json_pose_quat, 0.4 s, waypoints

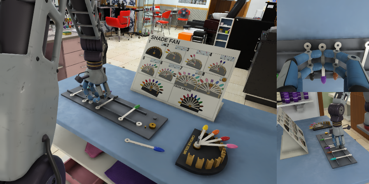R 746 273 27, 0 0 -100, 3 100 0, 4, tips 18 -10 130, 18 10 130, -18 10 130, -18 -10 131. Base. Camera 267 -215 437, 76 45 -48, 54 -84 6
{"arm": {"position": [0.746, 0.273, 0.027], "rotation": [0.002, 0.016, 1.000, 0.002], "gripper": 0.004, "thumb": [0.018, -0.010, 0.130], "index": [0.018, 0.010, 0.130], "middle": [-0.018, 0.010, 0.130], "ring": [-0.018, -0.010, 0.131]}, "base": [0.000, 0.000, 0.000]}

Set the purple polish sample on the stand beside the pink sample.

{"arm": {"position": [0.745, 0.229, 0.072], "rotation": [-0.002, 0.079, 0.997, 0.000], "gripper": 0.001, "thumb": [0.018, -0.002, 0.125], "index": [0.018, -0.004, 0.122], "middle": [-0.018, -0.004, 0.122], "ring": [-0.018, 0.004, 0.122]}}
